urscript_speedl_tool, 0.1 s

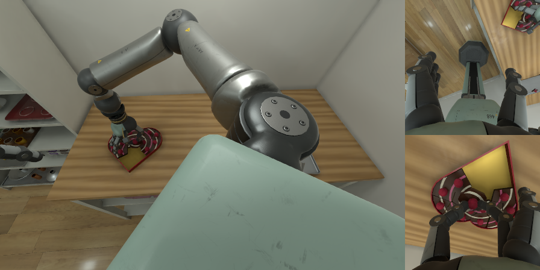R -306 583 385, 2 100 0, -88 2 -47, 14, tips 0 -16 145, 23 87 141, 0 16 147, -23 93 137. L -331 237 60, 0 100 0, 50 0 87, 126, tips 0 76 145, 23 -74 147, 0 -74 147, -23 -74 147. Base. Head -60 54. Camera 1463, 0 81 58, 100 0 0

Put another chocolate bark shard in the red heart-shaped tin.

speedl(in_tool([-0.005, 0.067, 0.062, 0.03, 0.01, 0.07]), a=5) # right
rq_move(254) # right
set_thumb([0.000, 0.000, 0.000]) # right
set_index([0.000, 0.000, 0.000]) # right
set_middle([0.000, 0.000, 0.000]) # right
set_ring([0.000, 0.000, 0.000]) # right
speedl(in_tool([-0.001, -0.006, 0.000, 0.00, 0.00, 0.00]), a=5) # left
rq_move(0) # left
set_thumb([0.000, 0.000, 0.000]) # left
set_index([0.000, 0.000, 0.000]) # left
set_middle([0.000, 0.000, 0.000]) # left
set_ring([0.000, 0.000, 0.000]) # left
set_base([0.000, 0.000, 0.00])
set_head([0.00, 0.00])
